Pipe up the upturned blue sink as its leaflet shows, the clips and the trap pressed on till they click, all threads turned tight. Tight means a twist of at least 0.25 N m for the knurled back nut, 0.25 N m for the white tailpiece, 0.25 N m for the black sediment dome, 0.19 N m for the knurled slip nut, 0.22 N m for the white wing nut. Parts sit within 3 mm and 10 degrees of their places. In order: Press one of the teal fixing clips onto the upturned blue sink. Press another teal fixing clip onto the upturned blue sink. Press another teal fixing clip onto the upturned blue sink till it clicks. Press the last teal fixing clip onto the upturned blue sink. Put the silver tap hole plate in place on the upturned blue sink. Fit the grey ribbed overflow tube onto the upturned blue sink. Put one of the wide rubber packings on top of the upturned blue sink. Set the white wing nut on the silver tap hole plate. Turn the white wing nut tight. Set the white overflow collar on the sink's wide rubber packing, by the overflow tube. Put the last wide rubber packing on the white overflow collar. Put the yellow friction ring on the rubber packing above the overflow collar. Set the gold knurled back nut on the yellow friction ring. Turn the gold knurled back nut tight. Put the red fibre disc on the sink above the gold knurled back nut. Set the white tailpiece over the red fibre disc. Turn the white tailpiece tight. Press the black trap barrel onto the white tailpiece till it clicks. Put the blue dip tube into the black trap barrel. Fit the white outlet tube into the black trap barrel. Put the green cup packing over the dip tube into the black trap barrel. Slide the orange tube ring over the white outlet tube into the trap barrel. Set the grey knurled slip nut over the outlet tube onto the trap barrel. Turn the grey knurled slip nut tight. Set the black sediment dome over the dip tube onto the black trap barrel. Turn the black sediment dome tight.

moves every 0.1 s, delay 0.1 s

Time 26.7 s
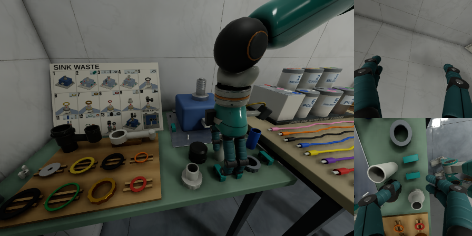C527 R527557302507600501511500401053t500464645i512534646m488535646e587465318 L464344278423509563521597511126t500575645i512426647m488426647e496412240 E473529

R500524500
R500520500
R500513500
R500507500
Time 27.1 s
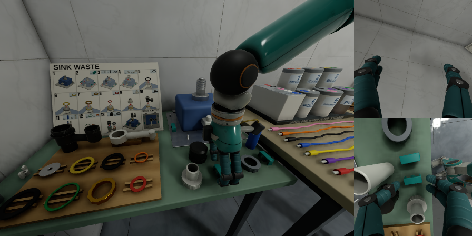C527 R527566302507600501511500401053t500464645i512534646m488535646e585471319 L464344278423509563521597511126t500575645i512426647m488426647e496412240 E473529

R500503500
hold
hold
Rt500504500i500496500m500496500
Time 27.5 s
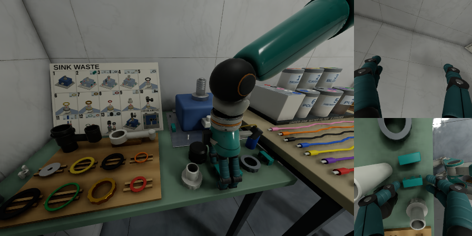C527 R527567302507600501511500401053t500464645i512534646m488535646e585471319 L464344278423509563521597511126t500575645i512426647m488426647e496412240 E473529

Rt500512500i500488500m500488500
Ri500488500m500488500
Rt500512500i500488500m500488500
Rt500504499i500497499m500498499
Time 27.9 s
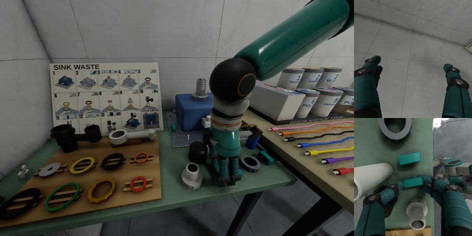C527 R527567302507600501511500401034t500474646i512526647m488523647e585471319 L464344278423509563521597511126t500575645i512426647m488426647e496412240 E473529

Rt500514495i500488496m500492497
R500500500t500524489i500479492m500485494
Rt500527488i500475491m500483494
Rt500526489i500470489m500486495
